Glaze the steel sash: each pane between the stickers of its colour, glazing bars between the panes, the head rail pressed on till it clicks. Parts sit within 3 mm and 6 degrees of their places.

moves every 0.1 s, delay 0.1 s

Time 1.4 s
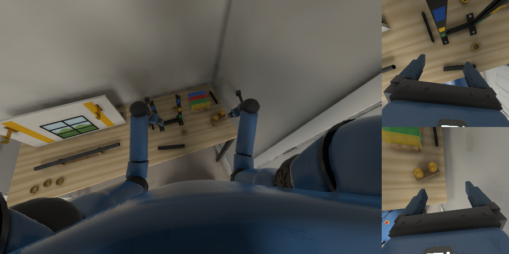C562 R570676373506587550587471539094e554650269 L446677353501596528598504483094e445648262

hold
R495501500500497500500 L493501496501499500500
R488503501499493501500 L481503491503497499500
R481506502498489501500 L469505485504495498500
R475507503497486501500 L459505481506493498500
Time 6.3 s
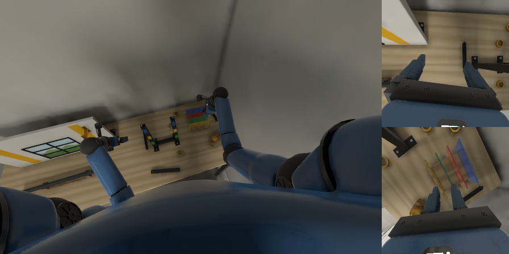C562 R522692378471595511511492599030e547643292 L395685330494587549599500512094e444652238

R493503501499497500500
R486509503498493499500
R481513504498489498500
R477516504497487498500
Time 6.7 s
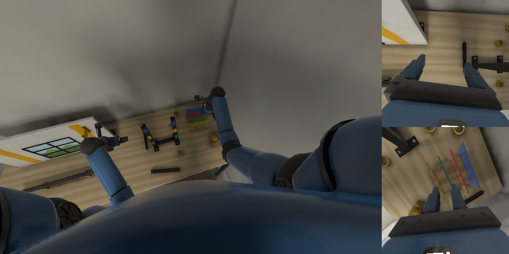C562 R518695379471596507504494600030e546642295 L395685330494587550599500512094e445652238

R478515504497487499500
R480513503498489499500
R485511503498491498500
R491509502498493498500
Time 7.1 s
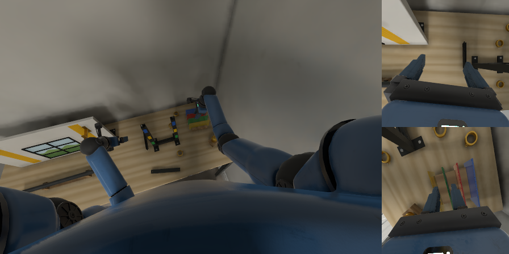C562 R508701381473596498485498599030e541637303 L395685330494587549599500512094e445652238

R495507501499495499500
R498505500500497500500
hold
hold
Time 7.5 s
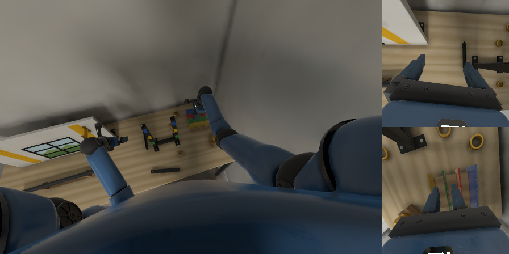C562 R506704381475597494478500598030e539634308 L395685330494587549599500512094e445652238

hold
R500511499
R500522499500499500500
R500522499
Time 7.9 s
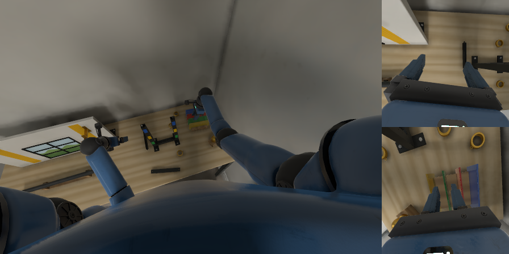C562 R506708381475597494478500598030e539633308 L395685330494587549599500512094e445652238

R500517501
R501510500
hold
hold
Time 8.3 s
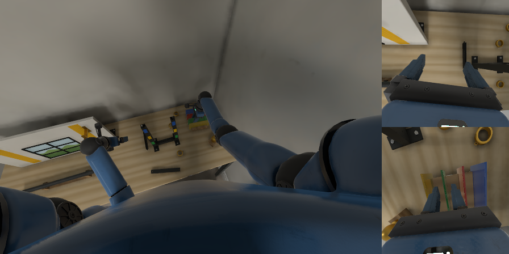C562 R506714381475597494478500597030e538631310 L395685330494587549599500512094e445652238

hold
R500500500500500500470
hold
hold
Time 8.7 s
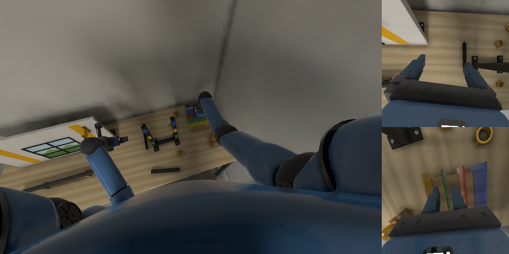C562 R506714381475597494478500597021e538631311 L395685330494587549599500512094e445652238

hold
hold
hold
hold
hold
